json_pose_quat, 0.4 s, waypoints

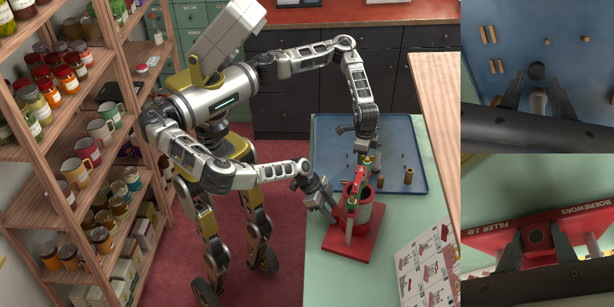R 484 120 919, 51 26 -82, -45 89 0, 39. L 384 366 932, 0 0 -100, -45 89 0, 35. Base. Camera 1108 -613 2031, -65 39 -65, 60 79 -11
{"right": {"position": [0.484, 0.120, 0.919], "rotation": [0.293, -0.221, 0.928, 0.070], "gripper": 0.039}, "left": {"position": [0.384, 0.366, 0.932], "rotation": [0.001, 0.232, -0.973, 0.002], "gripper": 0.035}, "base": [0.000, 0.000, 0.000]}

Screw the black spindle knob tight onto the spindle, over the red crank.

{"right": {"rotation": [0.293, -0.221, 0.927, 0.071], "gripper": 0.027}, "left": {"position": [0.384, 0.365, 0.902], "rotation": [-0.002, 0.228, -0.974, 0.001]}}
